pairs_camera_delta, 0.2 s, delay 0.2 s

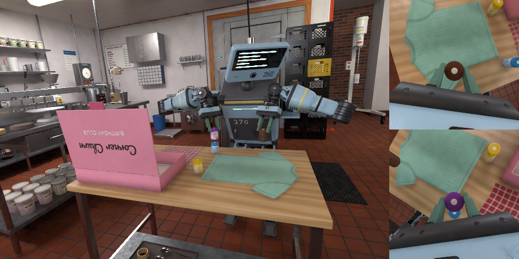R 107 -3 1176, 24 94 -25, -93 15 -33, 41. L 343 2 1078, -31 94 -11, -65 -13 75, 41. Base. Camera 436, -7 -97 -24

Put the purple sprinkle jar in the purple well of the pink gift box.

R: position x=+0 y=+0 z=+0 grip=-11 | L: position x=+0 y=+0 z=+0 rotation rx=+0.0 ry=+0.0 rz=-0.1 grip=-11 | base forward=+16 left=-71 turn_left=+0.2
